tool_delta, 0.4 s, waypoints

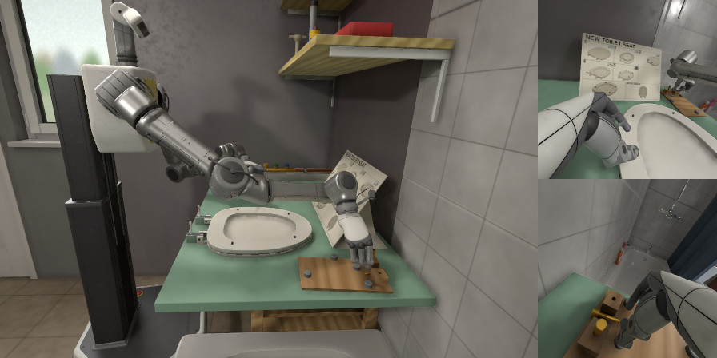R 283 454 666, 22 97 -1, -4 0 -100, 7, tips 17 34 122, 18 67 124, 6 47 80, -11 43 71. L -38 387 1096, 4 71 -71, -100 0 -6, 16, tips 15 -28 135, 16 -73 136, 7 -47 80, -11 -43 72. Base. Camera 1281, 1 30 95, 100 -2 0

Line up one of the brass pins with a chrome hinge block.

R502502537494500501500t500501500i500499500m500500500r500500501 L500500500500500500499t500500500i500500500m500500500r500499499 B500500500
